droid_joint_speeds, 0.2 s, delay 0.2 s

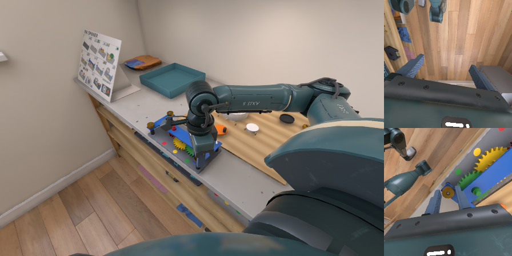R joints 66 66 -69 132 -98 96 -2, 331 -244 62, 0 0 -100, 92 -39 0, 35. L joints 111 76 -97 139 -76 95 -117, 290 269 150, 0 0 -100, 0 100 0, 110. Torso joints 340. Base. Head -36 42. Camera 97 -49 455, 60 -44 -67, -59 -81 0

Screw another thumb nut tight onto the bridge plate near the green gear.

[0.01, 0.01, -0.01, 0.01, 0.00, -0.01, -1.95, 0.68, 0.00, 0.00, 0.00, 0.00, 0.00, 0.00, 0.00, 0.00, 0.000, 0.000, 0.000, 0.00, 0.00, 0.00]
